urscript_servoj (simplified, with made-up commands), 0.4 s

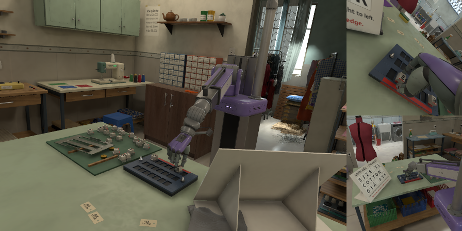R joints -22 76 103 -14 -41 23, 682 245 46, 0 0 -100, 99 12 0, 14, tips 15 25 122, 15 71 123, 6 36 86, -9 31 78, -19 33 70. Torso joints 668. Base. Camera 1357 857 518, -68 -68 -27, -72 69 8
servoj([-0.3926, 1.3280, 0.103, -0.2494, -0.7182, 0.4090])
rq_move(218)
set_thumb([0.015, 0.025, 0.122])
set_index([0.015, 0.071, 0.123])
set_middle([0.006, 0.036, 0.086])
set_ring([-0.009, 0.031, 0.078])
set_little([-0.019, 0.033, 0.070])
set_torso([0.668])
set_base([0.000, 0.000, 0.0000])

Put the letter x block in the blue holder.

servoj([-0.3888, 1.3875, 0.093, -0.2575, -0.7840, 0.4277])
rq_move(217)
set_middle([0.006, 0.037, 0.087])
set_little([-0.018, 0.033, 0.071])
set_base([0.000, 0.000, -0.0005])
